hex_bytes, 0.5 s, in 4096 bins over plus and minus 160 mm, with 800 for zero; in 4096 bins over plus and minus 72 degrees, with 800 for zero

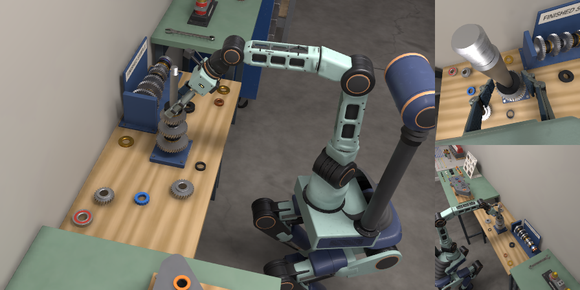R -53 922 1168, -58 81 9, 16 0 99, 73. Base. Camera 1136, 6 68 73, 100 -9 0

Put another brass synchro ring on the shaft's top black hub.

7948756A57E680182277E800800800
